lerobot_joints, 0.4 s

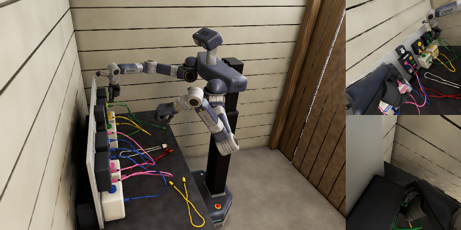R joints 25 94 -81 50 72 -100 123, 646 -235 236, 18 39 -90, -10 -91 -41, 15, tips 15 33 124, 24 62 125, 6 62 125, -10 41 62, -21 40 56. L joints 80 76 -36 100 101 -98 -4, 405 341 387, 12 -25 -96, -88 43 -22, 12, tips 15 -28 124, 16 -66 125, 6 -44 75, -10 -40 66, -21 -39 59. Torso joints 602. Base. Camera 621 1329 1014, -23 -83 -51, -97 25 2
{"right_j1.pos": 25.0, "right_j2.pos": 93.7, "right_j3.pos": -80.6, "right_j4.pos": 50.0, "right_j5.pos": 72.1, "right_j6.pos": -100.4, "right_j7.pos": 122.6, "right_grip.pos": 15, "right_thumb_x.pos": 14.8, "right_thumb_y.pos": 32.6, "right_thumb_z.pos": 123.9, "right_index_x.pos": 23.7, "right_index_y.pos": 62.3, "right_index_z.pos": 124.8, "right_middle_x.pos": 6.2, "right_middle_y.pos": 62.5, "right_middle_z.pos": 124.6, "right_ring_x.pos": -9.9, "right_ring_y.pos": 41.2, "right_ring_z.pos": 62.4, "right_little_x.pos": -21.4, "right_little_y.pos": 39.9, "right_little_z.pos": 56.2, "left_j1.pos": 79.6, "left_j2.pos": 75.5, "left_j3.pos": -35.6, "left_j4.pos": 99.8, "left_j5.pos": 101.4, "left_j6.pos": -97.6, "left_j7.pos": -4.0, "left_grip.pos": 13, "left_thumb_x.pos": 14.5, "left_thumb_y.pos": -27.6, "left_thumb_z.pos": 124.2, "left_index_x.pos": 15.5, "left_index_y.pos": -66.1, "left_index_z.pos": 125.3, "left_middle_x.pos": 6.4, "left_middle_y.pos": -43.9, "left_middle_z.pos": 74.8, "left_ring_x.pos": -9.9, "left_ring_y.pos": -39.9, "left_ring_z.pos": 66.1, "left_little_x.pos": -21.3, "left_little_y.pos": -39.3, "left_little_z.pos": 59.4, "t1.pos": 601.9, "forward.pos": 0.0, "left.pos": 0.0, "turn_left.pos": 0.0}

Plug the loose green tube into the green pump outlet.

{"right_j1.pos": 28.2, "right_j2.pos": 92.8, "right_j3.pos": -79.9, "right_j4.pos": 56.8, "right_j5.pos": 71.5, "right_j6.pos": -100.0, "right_j7.pos": 127.7, "right_grip.pos": 20, "right_thumb_x.pos": 15.4, "right_thumb_y.pos": 30.7, "right_thumb_z.pos": 124.6, "right_index_x.pos": 24.1, "right_index_y.pos": 63.4, "right_index_z.pos": 125.8, "right_middle_x.pos": 6.5, "right_middle_y.pos": 62.8, "right_middle_z.pos": 125.9, "right_ring_x.pos": -9.9, "right_ring_y.pos": 40.7, "right_ring_z.pos": 65.9, "right_little_x.pos": -20.7, "right_little_y.pos": 38.7, "right_little_z.pos": 59.8, "left_j1.pos": 79.6, "left_j2.pos": 75.5, "left_j3.pos": -35.6, "left_j4.pos": 99.9, "left_j5.pos": 101.4, "left_j6.pos": -97.7, "left_j7.pos": -3.9, "left_grip.pos": 13, "left_thumb_x.pos": 14.7, "left_thumb_y.pos": -28.0, "left_thumb_z.pos": 124.2, "left_index_x.pos": 15.4, "left_index_y.pos": -66.1, "left_index_z.pos": 125.3, "left_middle_x.pos": 6.3, "left_middle_y.pos": -43.9, "left_middle_z.pos": 74.7, "left_ring_x.pos": -10.0, "left_ring_y.pos": -39.9, "left_ring_z.pos": 65.5, "left_little_x.pos": -20.7, "left_little_y.pos": -39.3, "left_little_z.pos": 58.6, "t1.pos": 601.9, "forward.pos": 0.1, "left.pos": 0.0, "turn_left.pos": 0.0}
